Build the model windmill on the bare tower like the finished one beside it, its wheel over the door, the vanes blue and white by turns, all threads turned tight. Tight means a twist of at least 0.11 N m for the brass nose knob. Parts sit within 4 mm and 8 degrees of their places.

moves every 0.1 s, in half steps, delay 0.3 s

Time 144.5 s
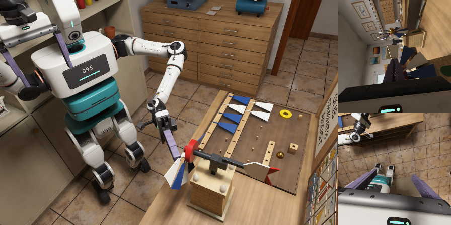C543 R399595401500600500425500434128e333563410 L496654358530499405502600499004e500631490

L507508496514500493500e495464494
L505512497525498487500e489444488
L504512500527498486500e487444488
L504512503526500489500
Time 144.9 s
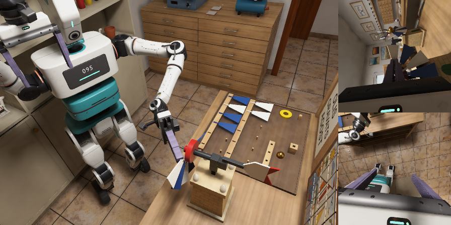C543 R399595401500600500425500434128e333563410 L499654357530501404504600502004e500630490

L504508503517500494500
hold
hold
L502500499
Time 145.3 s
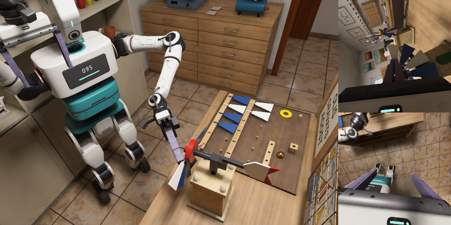C543 R399595401500600500425500434128e333563410 L499656357531516406513597521004e498618487

L502500499500500500510
L502500499500500500506
hold
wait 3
L496500502
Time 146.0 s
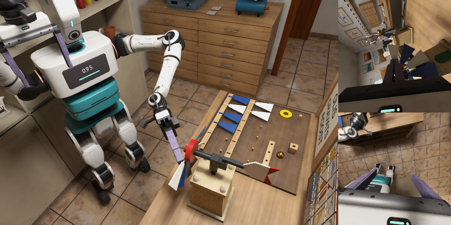C543 R399595402500600500425500434128e333563410 L499657357531517407513597522009e497616487

L484500508
L470500515
L461506529497496504500
L462512544496490509500
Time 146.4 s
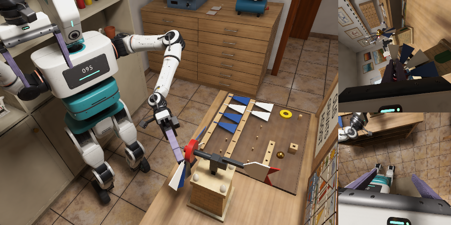C543 R399595401500600500425500434128e333563410 L499657358531517407513597522009e497616487

L485524568489480523500e516524523
L514536589481468539500e522538534
L543540602478458549500e524552544
L565542606476454555500e525554553
